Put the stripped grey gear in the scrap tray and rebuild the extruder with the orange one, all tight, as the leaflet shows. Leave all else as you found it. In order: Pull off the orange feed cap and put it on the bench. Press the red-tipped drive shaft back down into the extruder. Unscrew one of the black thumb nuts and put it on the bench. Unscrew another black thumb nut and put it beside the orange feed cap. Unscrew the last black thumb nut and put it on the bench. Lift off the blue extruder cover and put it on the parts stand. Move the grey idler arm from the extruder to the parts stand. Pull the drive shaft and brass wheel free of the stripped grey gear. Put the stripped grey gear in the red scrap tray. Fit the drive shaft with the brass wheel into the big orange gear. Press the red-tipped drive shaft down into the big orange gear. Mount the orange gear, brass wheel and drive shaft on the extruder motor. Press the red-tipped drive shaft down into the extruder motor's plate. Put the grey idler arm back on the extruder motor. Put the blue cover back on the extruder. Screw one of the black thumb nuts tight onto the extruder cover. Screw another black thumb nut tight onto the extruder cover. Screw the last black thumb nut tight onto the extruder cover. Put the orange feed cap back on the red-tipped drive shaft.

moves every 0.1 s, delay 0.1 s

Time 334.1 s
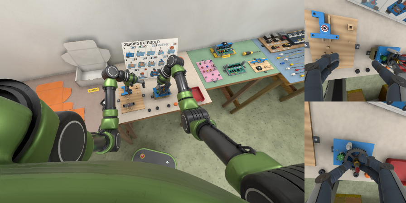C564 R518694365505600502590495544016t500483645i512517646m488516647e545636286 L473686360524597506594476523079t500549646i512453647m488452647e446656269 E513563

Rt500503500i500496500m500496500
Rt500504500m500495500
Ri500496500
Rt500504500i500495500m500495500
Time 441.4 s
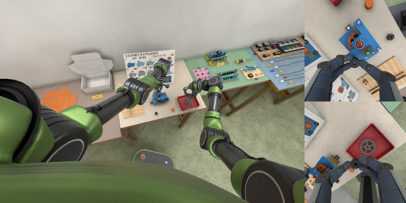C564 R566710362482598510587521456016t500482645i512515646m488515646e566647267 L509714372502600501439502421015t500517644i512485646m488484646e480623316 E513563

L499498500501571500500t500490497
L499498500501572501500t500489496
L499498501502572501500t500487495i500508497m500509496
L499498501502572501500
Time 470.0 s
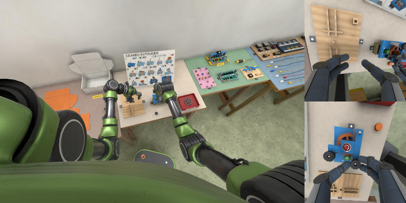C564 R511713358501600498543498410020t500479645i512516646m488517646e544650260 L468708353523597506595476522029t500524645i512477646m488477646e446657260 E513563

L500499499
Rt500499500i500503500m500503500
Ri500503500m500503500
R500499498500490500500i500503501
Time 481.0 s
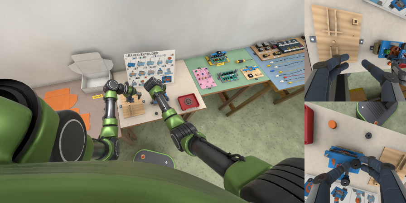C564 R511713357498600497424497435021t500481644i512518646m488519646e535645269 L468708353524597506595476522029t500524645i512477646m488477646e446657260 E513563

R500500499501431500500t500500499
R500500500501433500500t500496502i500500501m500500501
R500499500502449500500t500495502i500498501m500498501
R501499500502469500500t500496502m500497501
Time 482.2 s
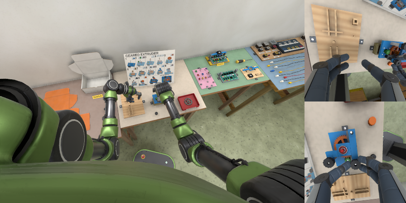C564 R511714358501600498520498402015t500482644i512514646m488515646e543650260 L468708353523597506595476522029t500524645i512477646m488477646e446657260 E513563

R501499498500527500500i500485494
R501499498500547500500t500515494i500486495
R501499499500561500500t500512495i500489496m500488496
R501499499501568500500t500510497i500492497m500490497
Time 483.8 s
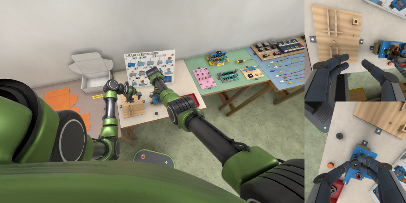C564 R511714357499600503442497581015t500482644i512513646m488515646e529624294 L468708353524597506595476522029t500524645i512477646m488477646e446657260 E513563

R501499498500571501500
R501499497500571501500
R501499498500572501500
R501499498500572502500
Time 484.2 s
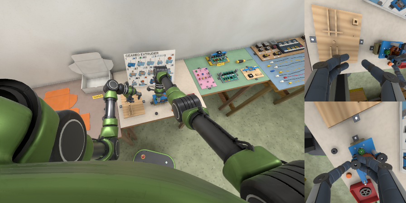C564 R511714357503600503527497596015t500482644i512513646m488515646e536626294 L468708353524597506595476522029t500524645i512477646m488477646e446657259 E513563

R501499498501571502500t500512496
R501499498501571502500
R500499498501571501500
R500499499501572502500t500511496i500491497m500490496
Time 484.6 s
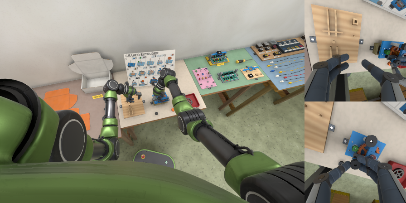C564 R511714357504600501583496556015t500482644i512513646m488514646e541636285 L468708353524597506595476522029t500524645i512477646m488477646e446657259 E513563

R500499499501572502500i500492497m500491496
R500499500502571502500t500510496
R500499500502571501500
R500499500502571501500
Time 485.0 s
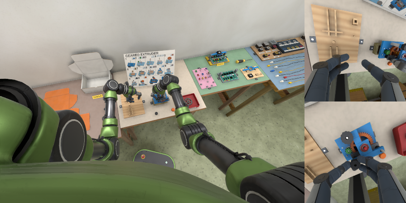C564 R511714357504600498598496479015t500482644i512513646m488515646e544645272 L468708353524597506595476522029t500524645i512477646m488477646e446657259 E513563

R500499500502570501500t500512496i500491497m500490496
R500499500503564501500t500509497i500494497m500493497
R500498501503545501500t500502499i500498499m500498499
R499498501503526500500t500499500i500501500m500501500
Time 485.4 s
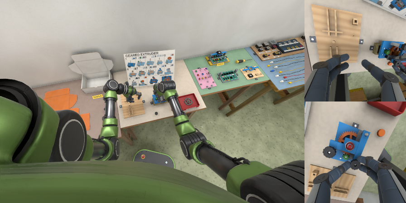C564 R511714357502600496551496414016t500481644i512513646m488515646e544650261 L468708353524597506595476522029t500524645i512477646m488477646e446657260 E513563

Rt500498500i500502500m500502500
Rt500497500i500503500m500503500
Rt500498500
Ri500502500
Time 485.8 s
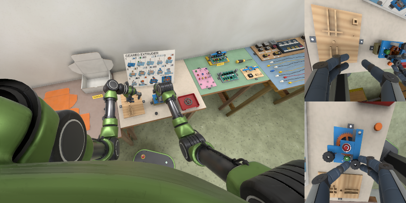C564 R511714357502600498543497410022t500478644i512516646m488518646e543650260 L468708353523597506595476522029t500524645i512477646m488477646e446657260 E513563

Rt500502500
Ri500501500m500501500
R501499498500487500500t500501500i500505500m500503500
R501499498500466500500t500499501
R501498498500447500500t500498501
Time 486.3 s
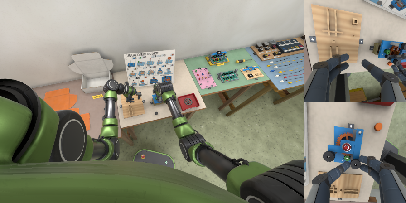C564 R511714357502600498549497413023t500479644i512519646m488520646e544650261 L468708353524597506595476522029t500524645i512477646m488477646e446657260 E513563

R500498499500436501500
R500497499500431501500
R499498499500429501500
R499498499500429501500
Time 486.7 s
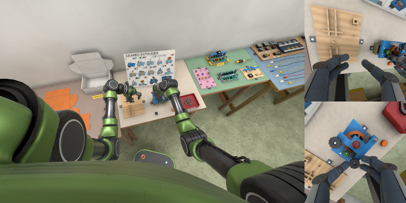C564 R511713357504600499594496465027t500477645i512522646m488521646e545647269 L468708353523597506595476522029t500524645i512477646m488477646e446657260 E513563

R500498499500429501500
R500498499500430501500
R500498498499430501500m500501500
R500498498499430500500
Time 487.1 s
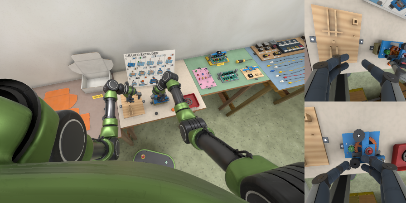C564 R511713357504600502594496534027t500477645i512522646m488521646e543641279 L468708353523597506595476522029t500524645i512477646m488477646e446657260 E513563

R501498498499429500500
R501498498499429500500
R501498497499430500500
R501498497499430500500
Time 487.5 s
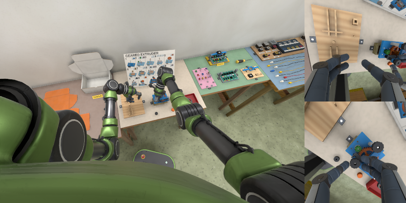C564 R511713357501600503531496595027t500477645i512522646m488522646e536626294 L468708353523597506595476522029t500524645i512477646m488477646e446657259 E513563

R501498497499430500500
R501498498499429500500
R501498498500429499500
R502498498500429499500
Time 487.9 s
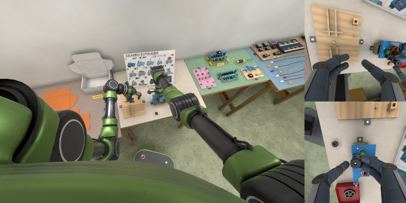C564 R511713357498600503462497593027t500477645i512522646m488522646e531622296 L468708353523597506595476522029t500524645i512477646m488477646e446657259 E513563

R502499497500430499500
R502499498500430499500
R502499498500430499500
R502499499500430499500
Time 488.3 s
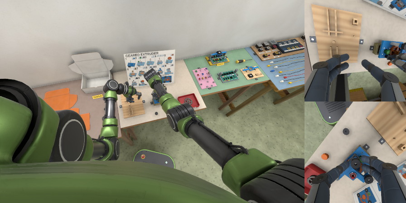C564 R511713357497600501407497537027t500477645i512522646m488522646e529631286 L468708353524597506595476522029t500524645i512477646m488477646e446657259 E513563

R502499499500430499500
R501499499501430499500
R501499499501429499500
R501499499501429500500
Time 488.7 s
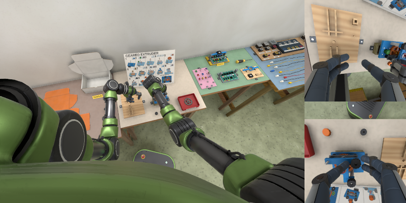C564 R511713357497600498409497459027t500477645i512522646m488522646e533642274 L468708353524597506595476522029t500524645i512477646m488477646e446657260 E513563

R501500499501430500500
R501500499501431500500
R500501499501432500500
R500500500501441500500t500504500i500496500m500496500
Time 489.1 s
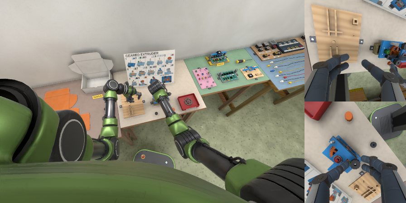C564 R511713357499600496466496406027t500477645i512522646m488522646e539649263 L468708353524597506595476522029t500524645i512477646m488477646e446657260 E513563

R501500500502461500500
R501499500502480500500t500504500
Rt500499500i500500501m500499500
Rt500506498i500496499m500497499
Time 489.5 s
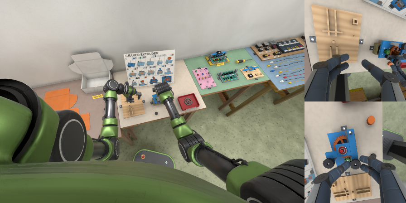C564 R511714358501600498518498402021t500480645i512518646m488519646e542650260 L468708353523597505595476522029t500524645i512477646m488477646e446657260 E513563

Rt500515493i500489496m500490496
R501499499t500526488i500481492m500482493
Rt500524488i500482492m500482493
Rm500482493
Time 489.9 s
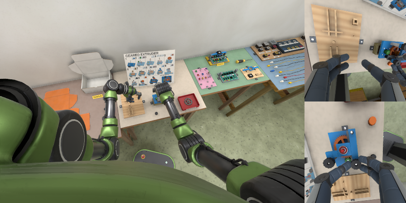C564 R511714357501600498520498402015t500484644i512515645m488516645e543650260 L468708353524597506595476522029t500524645i512477646m488477646e446657260 E513563

Rt500521490
Ri500483493
R501497498t500520490m500483493
hold
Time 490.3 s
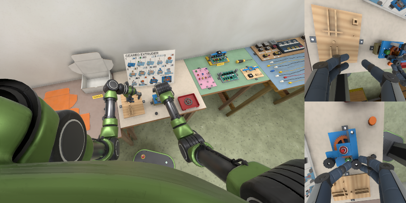C564 R511714357501600498520498402014t500485643i512515645m488516645e543650260 L468708353524597506595476522029t500524645i512477646m488477646e446657260 E513563

hold
Rt500520491i500484494
hold
hold
R501498499500521500500m500484494
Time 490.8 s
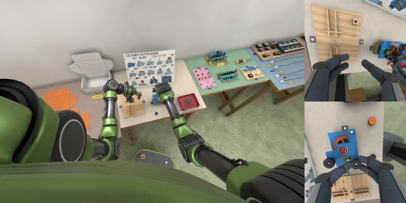C564 R511714357501600498520498402014t500484644i512515646m488516645e543650259 L468708353523597505595476522029t500524645i512477646m488477646e446657259 E513563

R501498498500542500500t500519492i500485494
R502498499500560500500
R501498499501567500500
R501498499501570500500t500518493i500487495m500486495
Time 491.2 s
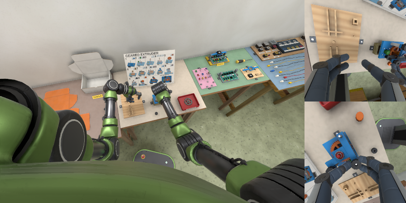C564 R511714357499600497466496406014t500484644i512515646m488516645e539649263 L468708353523597506595476522029t500524645i512477646m488477646e446657260 E513563

R501497499501571500500t500517493
R501497499501571500500t500516493i500488495m500487495
R501498498500571499500t500515493m500488495
R501498498500571499500t500515494i500489496
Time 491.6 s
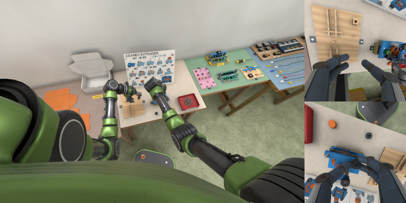C564 R511714357497600499413497451015t500484644i512515646m488516645e534644270 L468708353523597506595476522029t500524645i512477646m488477646e446657259 E513563

R501498498500571499500t500514494m500489496
R501498498500570499500i500490496
R501498498500570500500
R501498498500570500500
